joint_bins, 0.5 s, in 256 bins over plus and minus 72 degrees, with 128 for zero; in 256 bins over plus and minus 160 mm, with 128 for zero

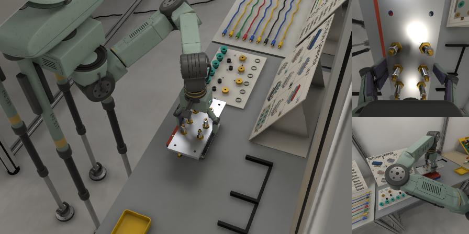R joints -68 109 68 118 63 99 27, 610 23 981, 1 0 -100, 99 12 1, 100. Torso joints 605. Base. Camera 1073 -721 2029, -39 53 -75, 85 52 -8

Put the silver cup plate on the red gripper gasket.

112 122 123 138 128 131 134 191 128 128 128 128
